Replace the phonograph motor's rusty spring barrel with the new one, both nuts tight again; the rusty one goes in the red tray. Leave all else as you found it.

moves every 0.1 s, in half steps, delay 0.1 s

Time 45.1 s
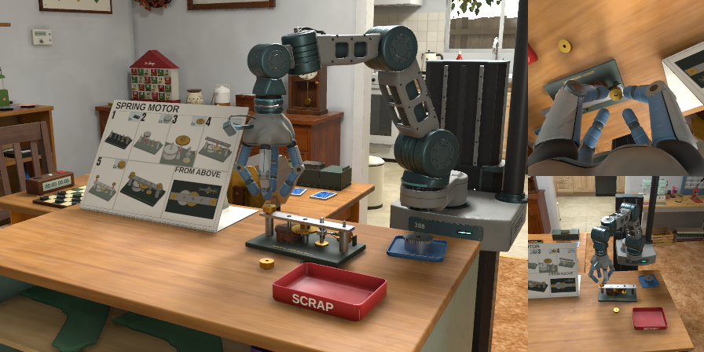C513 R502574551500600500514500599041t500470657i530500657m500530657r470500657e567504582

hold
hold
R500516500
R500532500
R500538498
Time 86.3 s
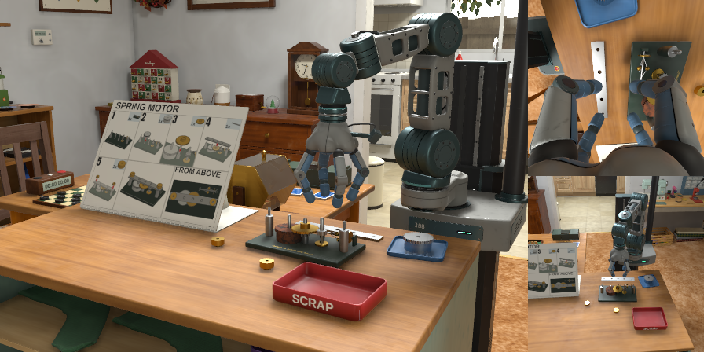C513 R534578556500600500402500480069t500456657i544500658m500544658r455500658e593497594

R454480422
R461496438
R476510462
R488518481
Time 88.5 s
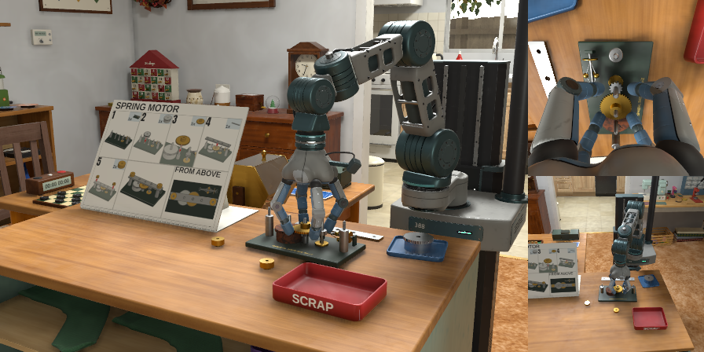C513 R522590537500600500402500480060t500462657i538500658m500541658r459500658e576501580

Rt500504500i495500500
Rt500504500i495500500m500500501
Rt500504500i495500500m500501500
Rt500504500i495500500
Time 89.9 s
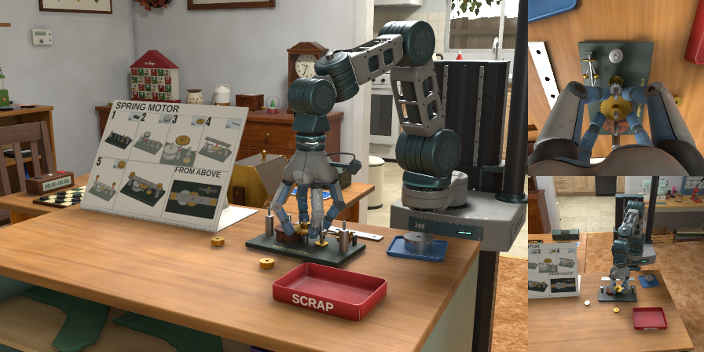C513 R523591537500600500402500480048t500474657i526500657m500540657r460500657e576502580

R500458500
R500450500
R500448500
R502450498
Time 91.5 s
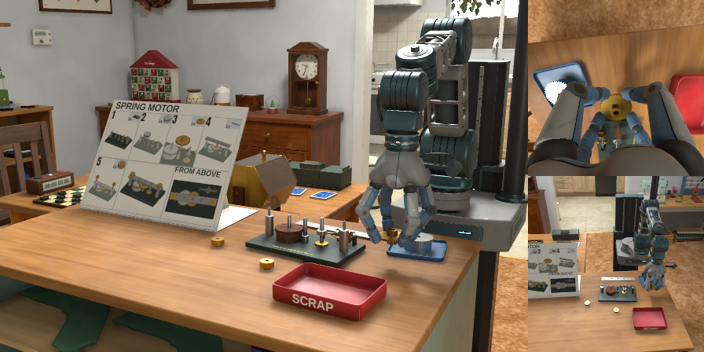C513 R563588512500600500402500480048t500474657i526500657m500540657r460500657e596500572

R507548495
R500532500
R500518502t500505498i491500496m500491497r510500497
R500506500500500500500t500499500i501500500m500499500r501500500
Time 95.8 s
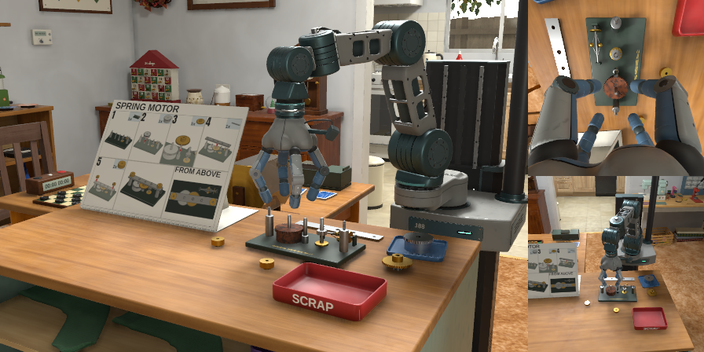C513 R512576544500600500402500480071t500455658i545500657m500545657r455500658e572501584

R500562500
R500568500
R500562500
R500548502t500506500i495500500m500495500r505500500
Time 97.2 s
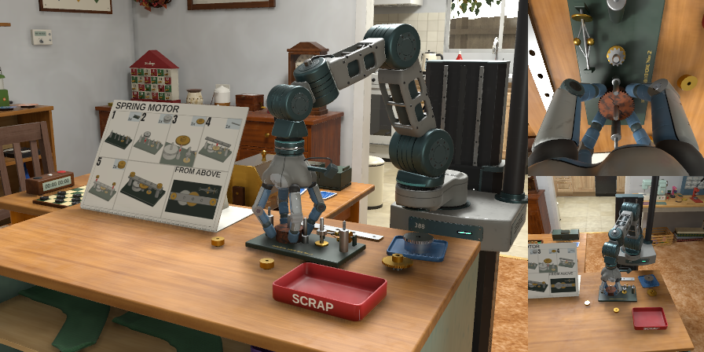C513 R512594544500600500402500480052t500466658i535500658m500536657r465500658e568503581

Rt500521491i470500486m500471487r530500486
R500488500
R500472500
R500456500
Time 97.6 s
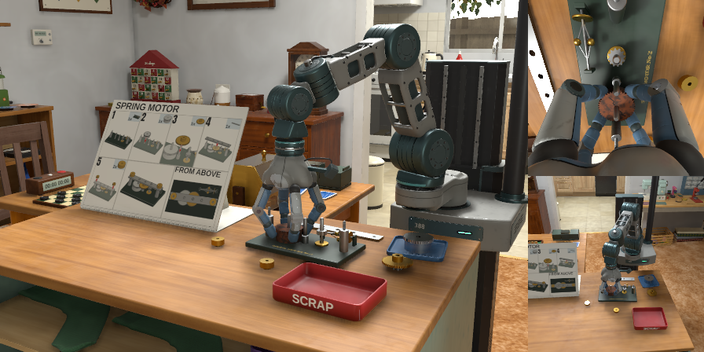C513 R513594544500600500402500480048t500468657i533500657m500535657r467500657e569503581

R500446500
R500442500
R500442500
R501448494
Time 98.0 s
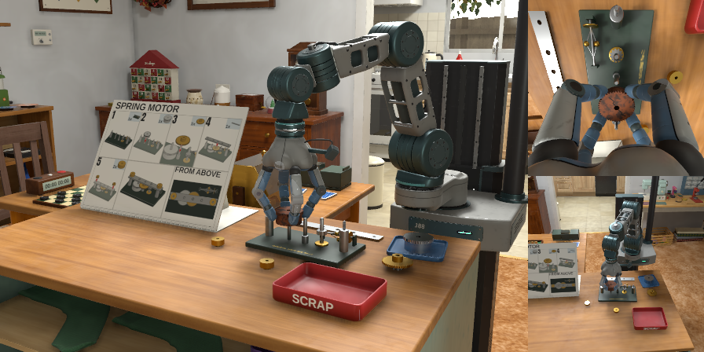C513 R513584544500600500402500480048t500468657i533500657m500535657r467500657e571502583

R504456484
R508466463
R517476434498500502500
R522488411
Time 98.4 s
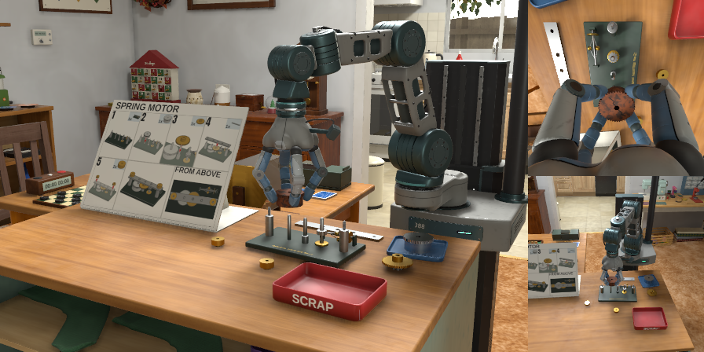C513 R513574540500600500402500480048t500468657i533500657m500535657r467500657e572502582

R525494399498500502500
R526500395498500502500
R526502395496500501500
R526506395496500501500
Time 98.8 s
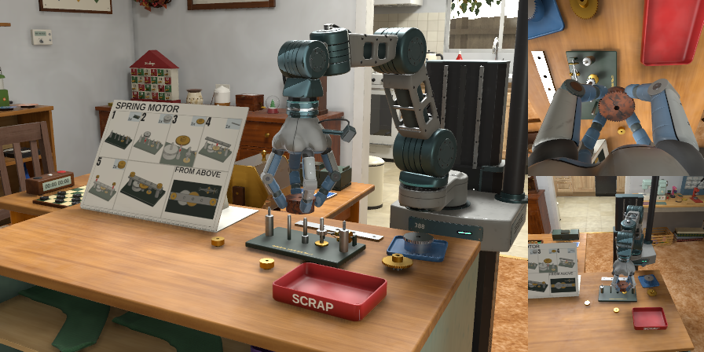C513 R518573520499600499402499481048t500468657i533500657m500535657r467500657e570506572

R523512397495500503500
R525518397
R525522401495498503500
R522530413
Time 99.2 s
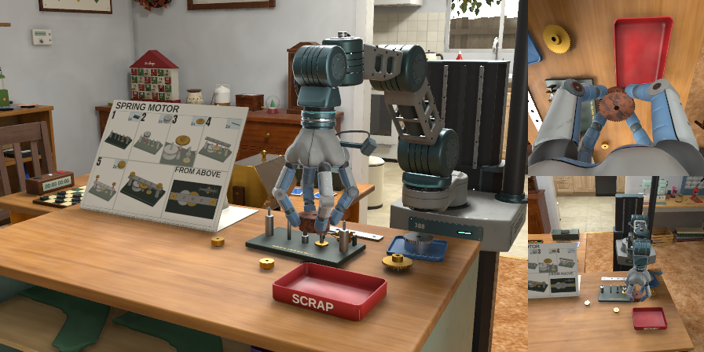C513 R524575498498600497402497481048t500468657i533500657m500535657r467500657e568515558

R518538430
R510538455498500502500
R503532478
R499520494
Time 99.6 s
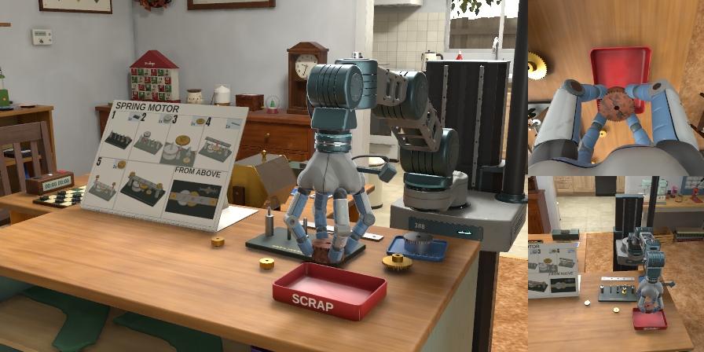C513 R528583483497600496402497480048t500468657i533500657m500535657r467500657e567527547

R500510500
hold
R500498500
hold
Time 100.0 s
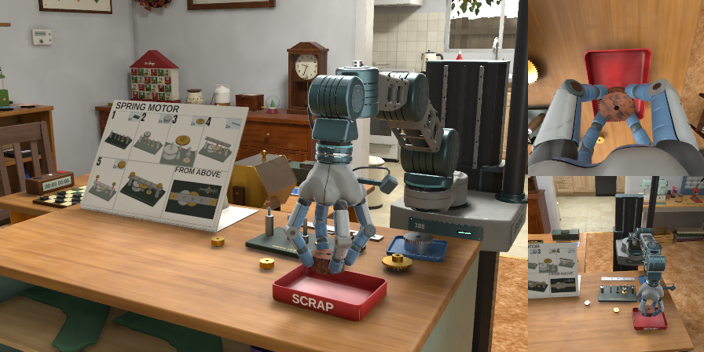C513 R528586482497600495402496480048t500468657i533500657m500535657r467500657e567527547

hold
hold
R501510494
R501524488502500498500
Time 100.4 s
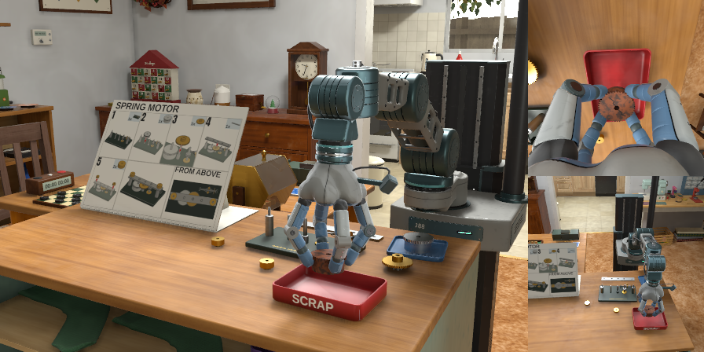C513 R528586482497600495402496480048t500468657i533500657m500535657r467500657e567527547

R501536488t500519493m500471487r529500486
R499538494502500498500
R502534500
R500528500t500514495i478500491m500478491r523500490
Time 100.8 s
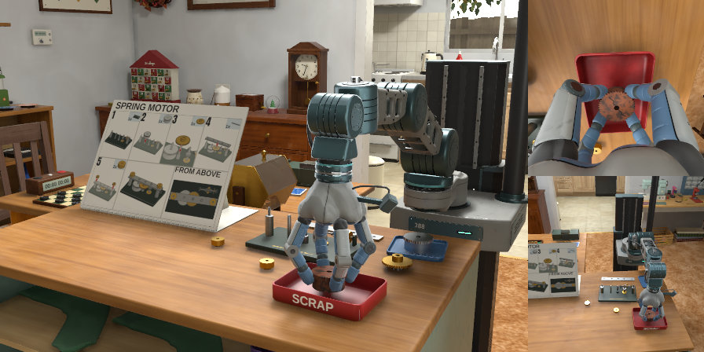C513 R528594480498600497402497480048t500468657i533500657m500535657r467500657e566531544

R500516500t500505498i492500497m500492497r508500497
Rt500499500i501500500m500501500r499500500
Rt500497500i503500500m500503500r497500500
Rt500495500i505500500m500505500r495500500
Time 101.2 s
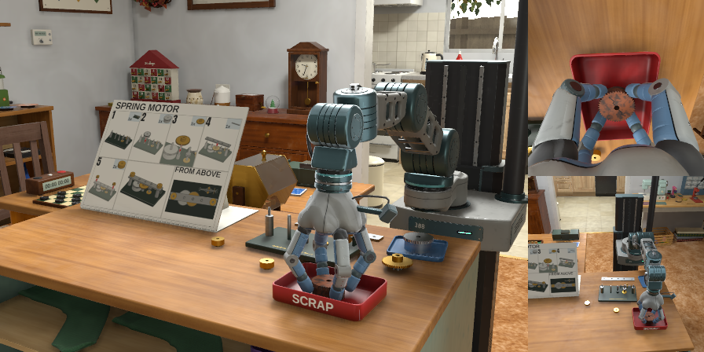C513 R528597480498600497402497480051t500466657i535500657m500537657r465500657e566532544

Rt500491500i508500500m500508500r492500500
hold
Rt500496500i503500500m500502500r496500500
Rr499500500
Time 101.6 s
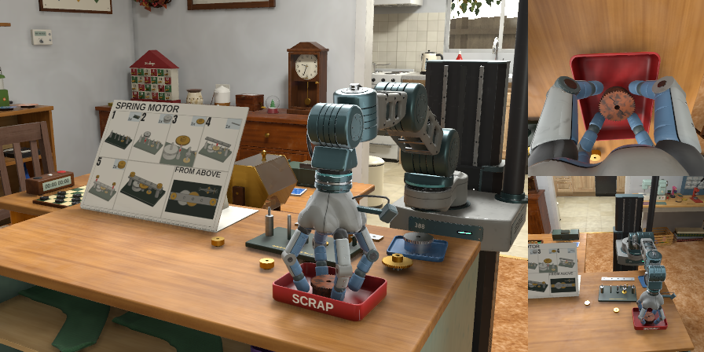C513 R528597480498600497402497480067t500458657i543500657m500544657r458500657e566532544

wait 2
R500488502498500502500
R502478502496500501500
R502468500493500503500
R500464500493500503500t500497500i502500500m500502500r498500500
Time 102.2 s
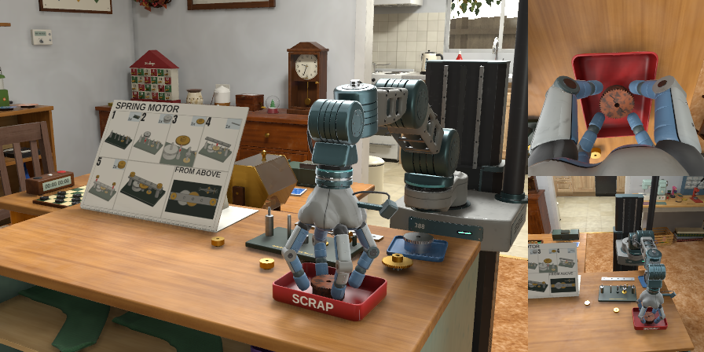C513 R528595480497600495402496480067t500458657i543500657m500543657r457500657e567529545

R505462507
R514460518r498500500
R533460536502500500500
R551460557504500499500
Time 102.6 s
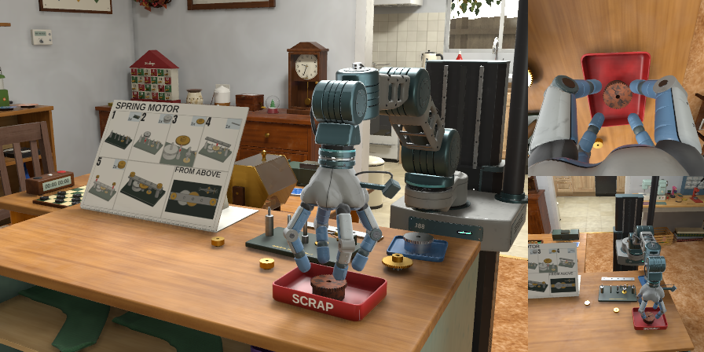C513 R529587482496600492402495480071t500455657i544500657m500545657r456500657e569523549

R563466574
R568474581505502497500e567430566
R574482582e569442567
R576486581505500497500
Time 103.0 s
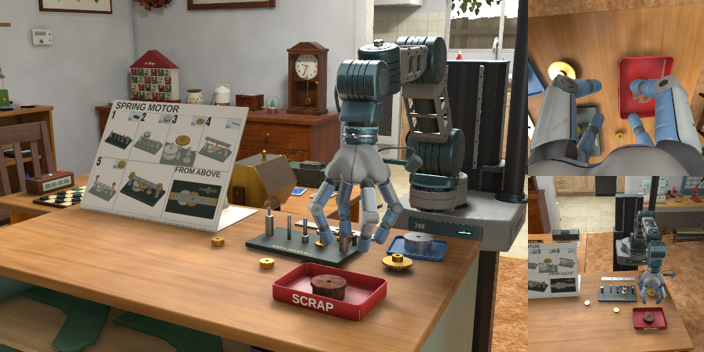C513 R541580496497600494402495481071t500455657i545500657m500545657r455500657e581508561

R571490584505500497500
R571492584505500497500
R574496582507500497500
R574498582
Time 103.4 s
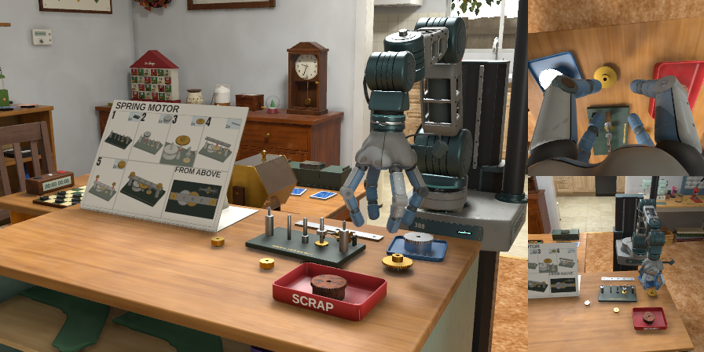C513 R556578513498600495402497481071t500455657i545500657m500545657r455500657e594499577

R570504581505500497500
R566508579505500497500
R559514567505500497500
R546518551505500497500
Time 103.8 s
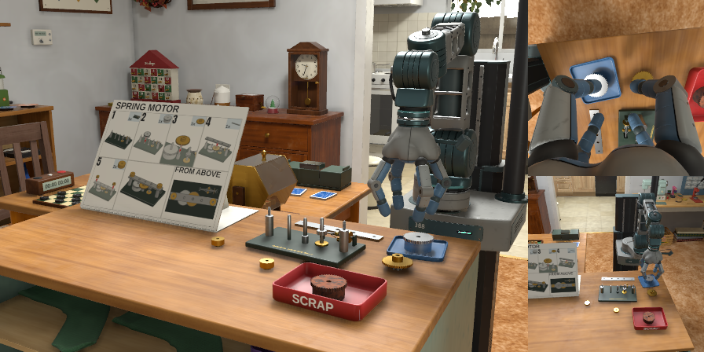C513 R571579530499600497402498480071t500455657i545500657m500545657r455500657e607497593

R528522531
R511522515
R503516505
hold
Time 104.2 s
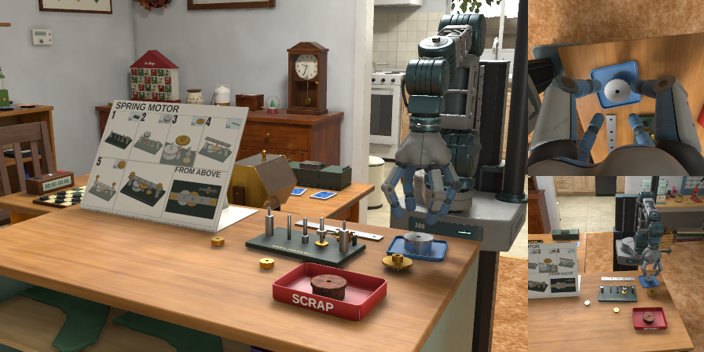C513 R578583537500600499402500480071t500455657i545500657m500545657r455500657e612498599

R500502500
hold
hold
hold
R498514498
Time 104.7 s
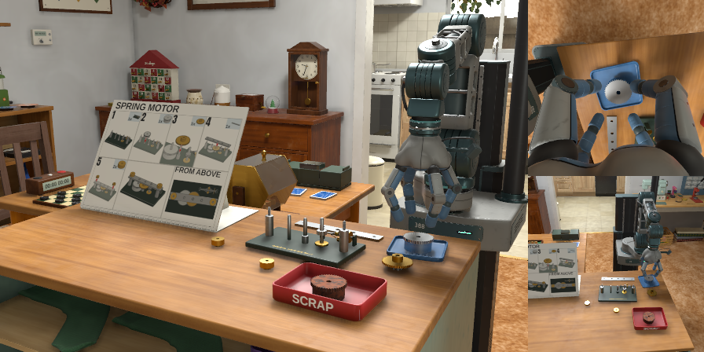C513 R578584538500600500402500480071t500455657i545500657m500545657r455500657e611497598

R497528495
R497542495
R497548495
R498544498
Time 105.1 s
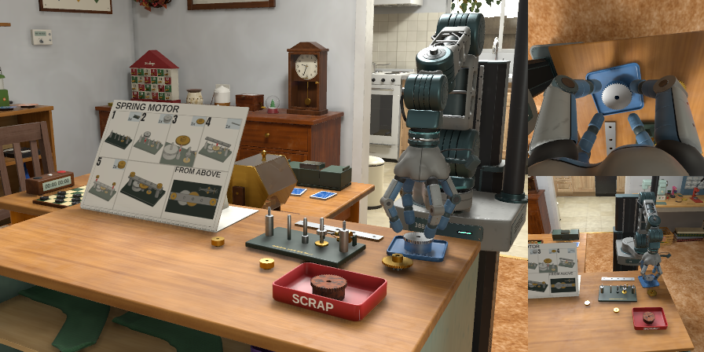C513 R578590537500600500402500480071t500455657i545500657m500545657r455500657e610497596

R498532498t500505500i495500500m500496500r505500500
R500518500
R500510500m500496500r505500500
Rt500504500i496500500m500496500r505500500
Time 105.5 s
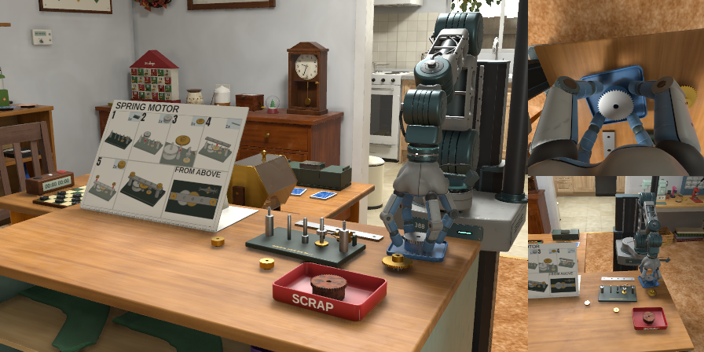C513 R577597536500600500402500480064t500459657i541500657m500542657r459500657e608497592

Rt500504500i496500500m500496500r505500500
Rt500504500i496500500m500496500r505500500
Rt500504500i496500500m500496500r501500500
Rt500504500i496500500m500496500
Rt500499500i501500500m500496500
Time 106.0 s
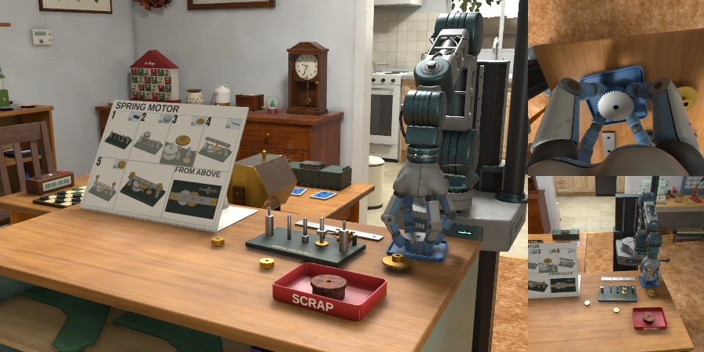C513 R577597536500600500402500480054t500464657i536500657m500537657r463500658e608497592

Rt500506498i490500497m500490497r513500496
Rt500514495i479500492m500479492r524500491
Rt500521492i469500486m500471487r532500486
R500488502i472500487m500474488r528500487
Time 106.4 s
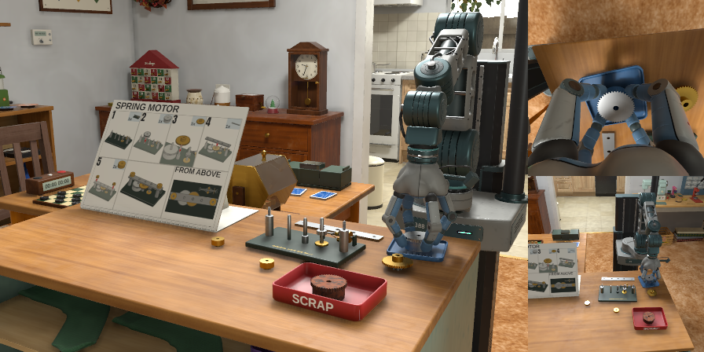C513 R577597536500600500402500480047t500467656i533500657m500533656r467500657e608497592

R500468502
R485446503t500517493
R462432504502500500500
R435430506
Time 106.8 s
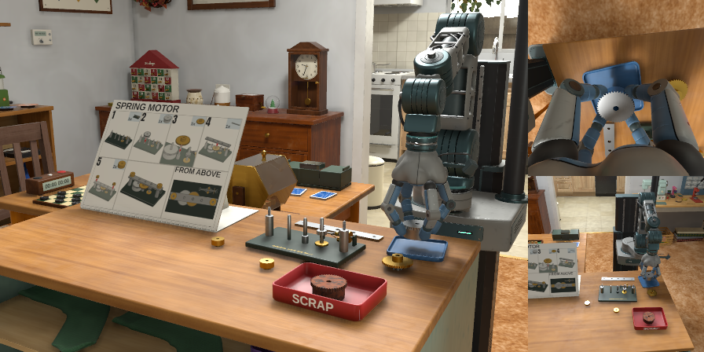C513 R575589537500600499402500480046t500467656i533500656m500532656r468500656e609497595

R412440509
R399454512
R393466513
R393474513
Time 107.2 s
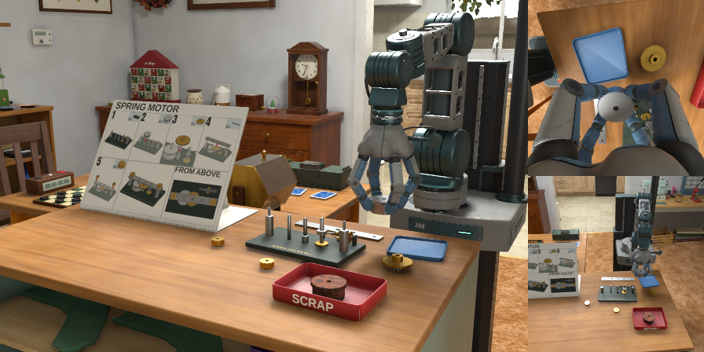C513 R557578539500600500402500480046t500467656i532500656m500532656r468500656e603497594

R390480514
R388484514
R388488514
R395496513
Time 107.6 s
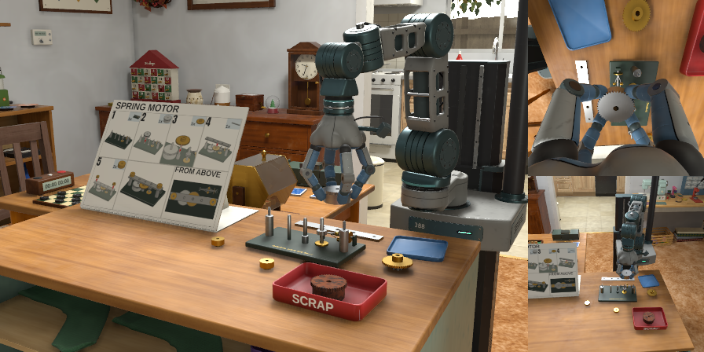C513 R534574542501600500402501480046t500467656i532500656m500532656r468500656e589497589

R403502511
R422510509
R445518506
R470524504
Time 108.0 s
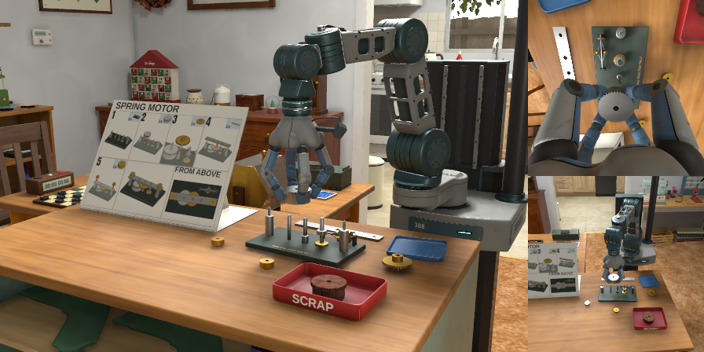C513 R515575544501600501402501480046t500467656i532500656m500532656r468500656e574500586

R489524502
R498518502
R502510500
Ri473499487r527499488
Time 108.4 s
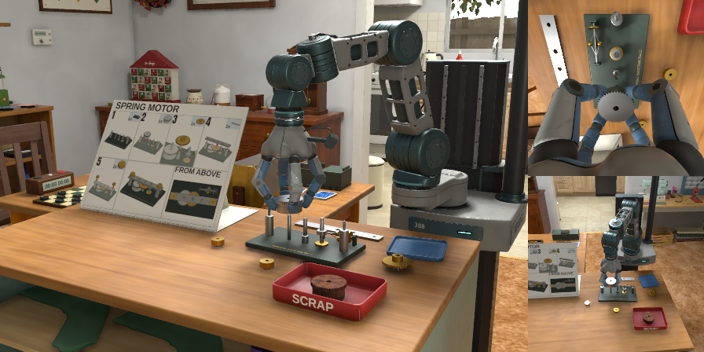C513 R512580544500600500402500480046t500467656i532500656m500532656r468500656e570501585

hold
R500498500
hold
Ri473499487r527499488
Ri473499487r527499488
Ri473499487r527499488
Ri473499487r527499488
Ri473499487m501475488r527499488
Ri473499487m501475488r527499488
R500502500i473498487m501475488r527498488
R502508500i473498487m501475488r527498488
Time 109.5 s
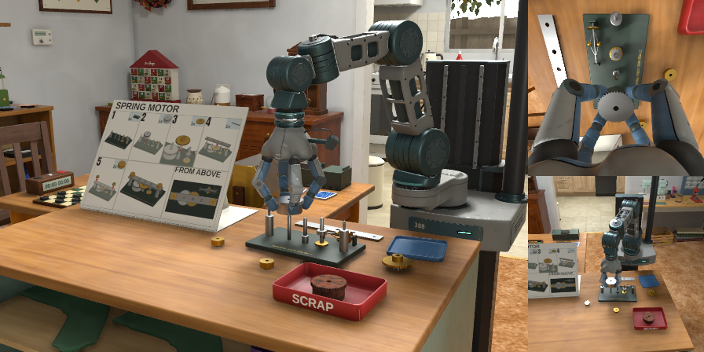C513 R512580544500600500402500480046t500467656i532500656m500532656r468500656e570501585

R502510500i473498487m501475488r527498488
R500510500i473498487m501475488r527498488
R500510500i473498487m501475488r527498488
R500510502i473498487m501475488r527498488
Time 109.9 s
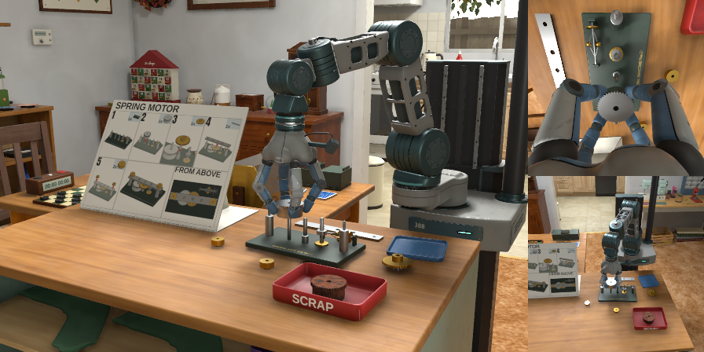C513 R513582544500600500402500480046t500467656i532500656m500532656r468500656e570501584

Ri473498487m501475488r527498488
R500500500i473498487m501475488r527498488
Ri473498487m501475488r527498488
Ri473498487m501475488r527498488
Ri473498487m501475488r526498488
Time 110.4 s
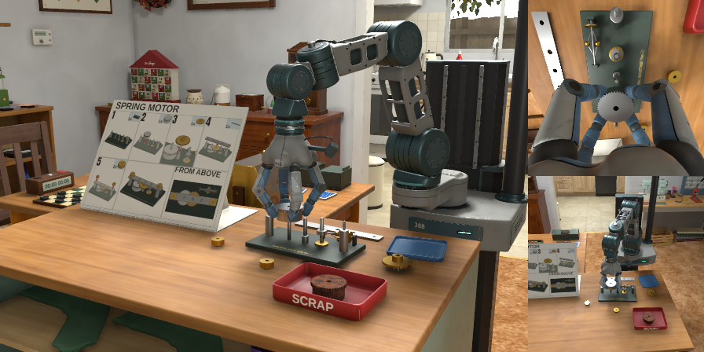C513 R513584544500600500402500480046t500467656i532500656m500532656r468500656e570501584

R500506500i473498487m501475488r526498488
R500522500i473498487m501475488r526498488
R500534500i473498487m501475488r527498488
R500538500i473498487m501475488r526498488
R502536502i473498487m501475488r526498488
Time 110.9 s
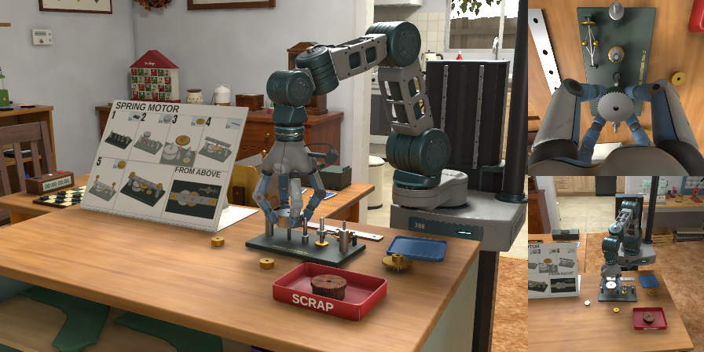C513 R512588544500600500402500480046t500467656i532500656m500532656r468500656e569502583

R502532502i473498487m501475488r526498488
R500524500t500509497i486499495m501487495r514499495
Rt500499500i499500500m500499500r499500500
Rt500498500i502500500m500502500r498500500
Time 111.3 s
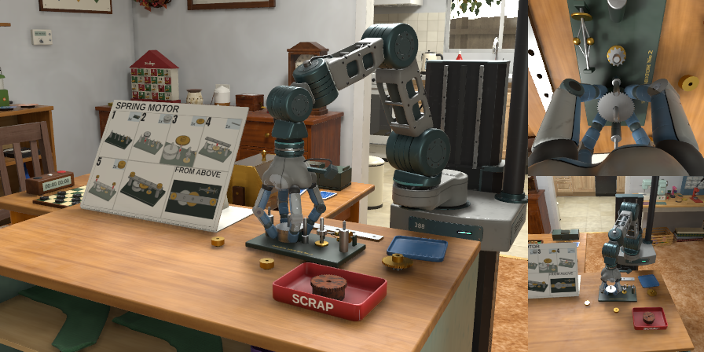C513 R512595544500600500402500480046t500467656i533500656m500532656r468500656e567503582

Rt500496500i504500500m500504500r496500500
Rt500494500i507500500m500507500r493500500
Rt500493500i507500500m500508500r493500500
Rt500495501m500505501
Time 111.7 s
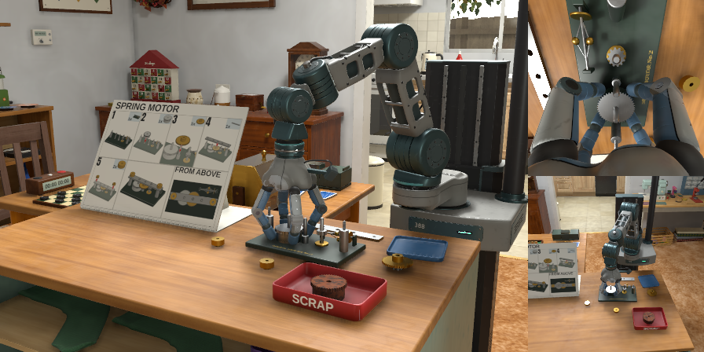C513 R512596544500600500402500480058t500461656i538500657m500538657r462500657e567503582

Rr497500501
Ri501500501m500501501
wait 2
R500482500t500498500i502500500m500502500r499500500
R500462500
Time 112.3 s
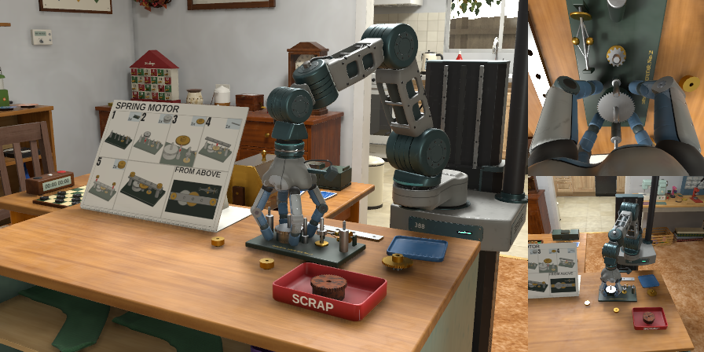C513 R513595544500600500402500480066t500458657i542500658m500542658r457500658e567503582

R500448500t500499500
R500444500
R502446500
R508452500
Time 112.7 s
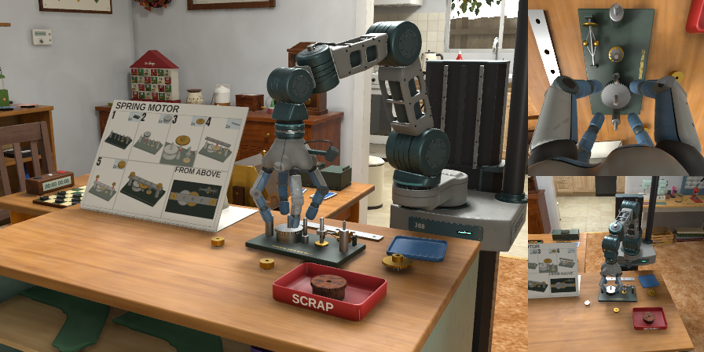C513 R513584544500600500402500480069t500456657i544500658m500544658r456500658e570501584

R530462493
R556470480
R581480467
R595486460
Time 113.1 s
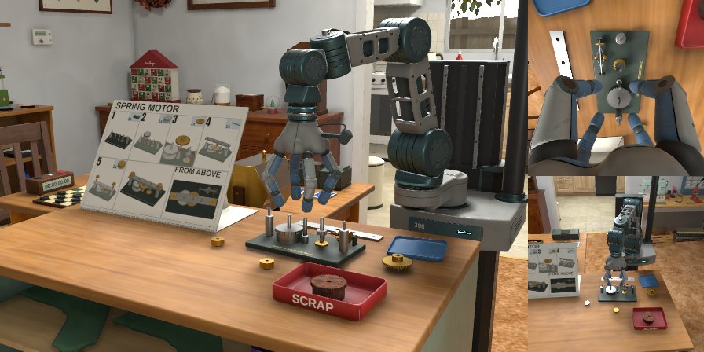C513 R521577541500600500402500480069t500456657i544500658m500544658r456500658e575500585

R599492451
R599498444
R596502440
R592506437
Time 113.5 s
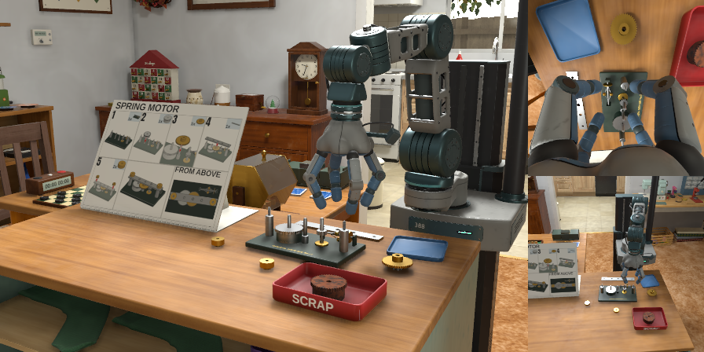C513 R541576531499600500402500480069t500456657i544500658m500544658r456500658e587498584

R585510431
R578518429
R564528437
R548532449
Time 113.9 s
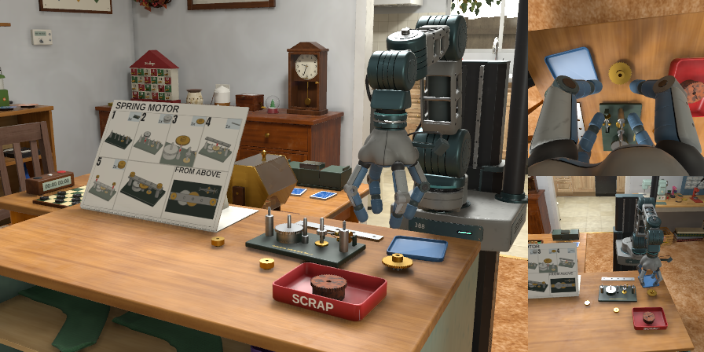C513 R559579517500600501402500480069t500456657i544500658m500544658r456500658e594499578

R526532469498500500500
R509528488
R500518498
R500508500
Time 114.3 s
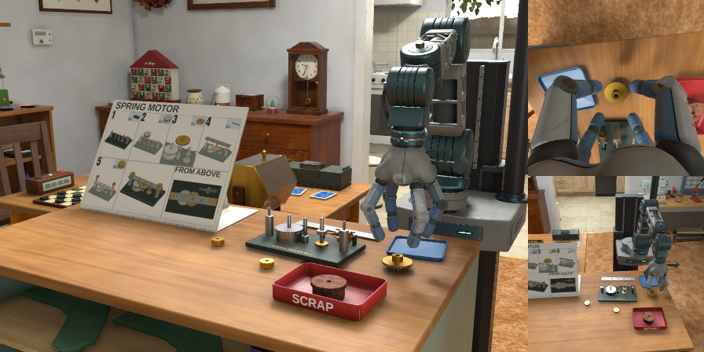C513 R564585511500600501402500480069t500456657i544500658m500544658r456500658e595500573

hold
hold
hold
R500514500
R502528498
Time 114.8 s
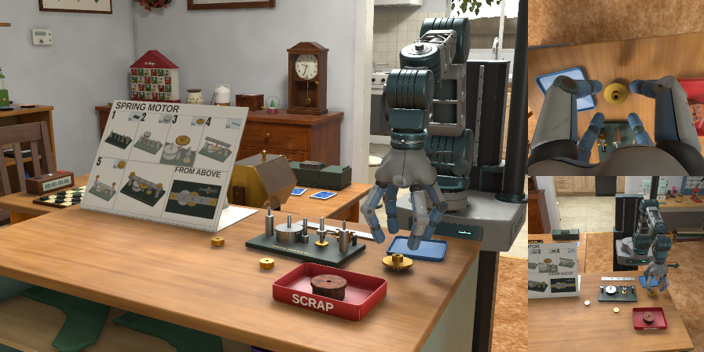C513 R564585511500600500402500480069t500456657i544500658m500544658r456500658e595500573

R502542498
R502548498
R500544500
R500532500t500505500i495500500m500495500r506500500
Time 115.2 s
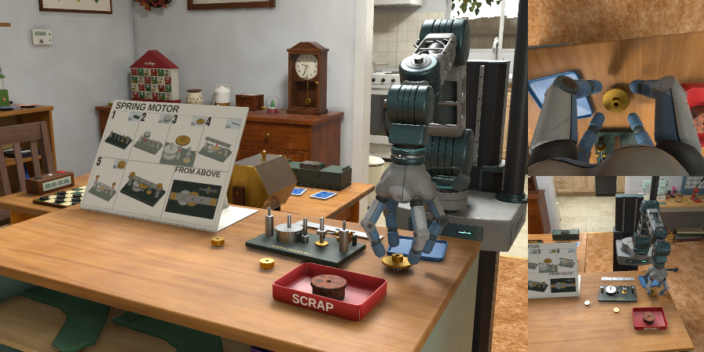C513 R564593511500600500402500480069t500456657i544500658m500544658r456500658e594501570

R500518500
R500510500t500505500i495500500m500495500r506500500
Rt500505500i495500500m500501500r499500500
Rt500505500i495500500
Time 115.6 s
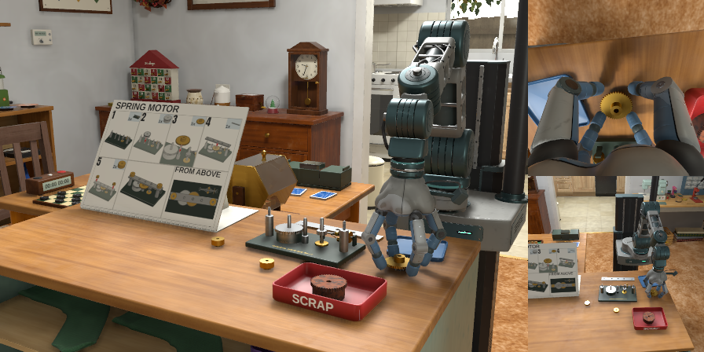C513 R564598510500600500402500480060t500461657i540500657m500540658r461500658e593502569

Rt500505500i495500500m500502500
Rt500505500i495500500
Rt500505500i495500500
Rt500505500i495500500
